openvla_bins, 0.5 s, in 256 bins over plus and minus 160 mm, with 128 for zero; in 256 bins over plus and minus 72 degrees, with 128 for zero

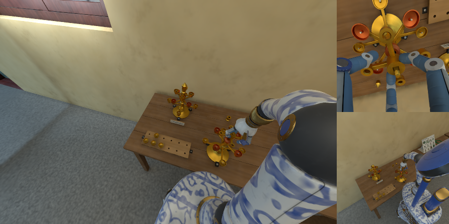R 347 125 634, -7 54 84, -50 -75 44, 39, tips 0 -37 147, 22 8 144, -21 7 144. Base. Camera 828, 0 -63 -78

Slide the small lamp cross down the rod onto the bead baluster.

128 141 144 128 128 128 42 128 128 128 128 128 128 128 128 128 128 128 128
